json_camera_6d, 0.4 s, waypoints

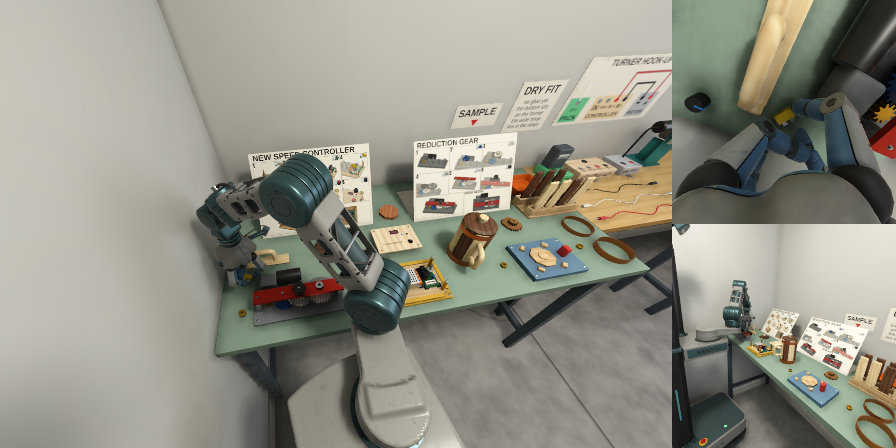R -283 154 786, 0 70 72, -14 71 -69, 0, tips 0 29 121, 29 0 157, 0 32 158, -28 0 157. Base. Camera 698, 0 -70 -71
{"arm": {"position": [-0.283, 0.154, 0.786], "rotation": [0.991, 0.096, -0.098, -0.137, 0.709, -0.692], "gripper": 0.000, "thumb": [0.000, 0.029, 0.121], "index": [0.029, 0.000, 0.157], "middle": [0.000, 0.032, 0.158], "ring": [-0.028, 0.000, 0.157]}, "base": [0.000, 0.000, 0.000]}

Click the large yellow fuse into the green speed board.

{"arm": {"position": [-0.283, 0.158, 0.791], "rotation": [0.991, 0.096, -0.094, -0.135, 0.709, -0.692], "gripper": 0.000, "thumb": [0.000, 0.028, 0.121], "index": [0.028, 0.000, 0.157], "middle": [0.000, 0.032, 0.158], "ring": [-0.028, 0.000, 0.157]}, "base": [0.000, 0.000, 0.000]}
